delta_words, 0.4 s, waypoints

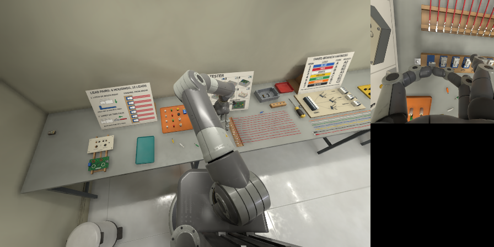R 245 921 612, 2 100 -8, 22 -8 -97, 0, tips 0 -13 158, 30 97 176, 0 10 160, -30 95 176. Base. Camera 986, 0 85 53, 100 0 0

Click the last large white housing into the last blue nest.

R right 5 down 12 away 3 tipaway 1 cw 2t500507496i500500500m500488493r500500500 B500500500
